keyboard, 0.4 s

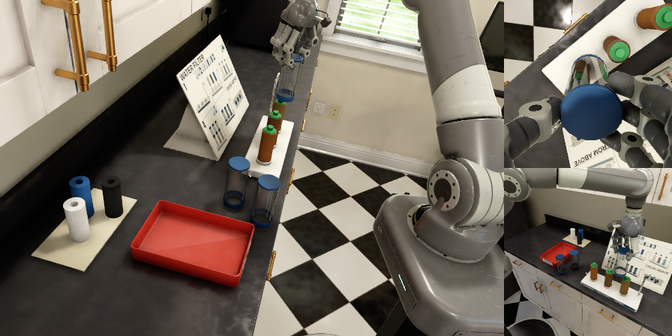R 186 407 1124, 0 100 1, -81 0 -59, 52, tips 0 -35 176, 30 27 177, 0 40 178, -30 23 176. Camera 1640, 8 60 79, 99 -14 0

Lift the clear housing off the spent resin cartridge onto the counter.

> d13 f6 s77 e36 x15
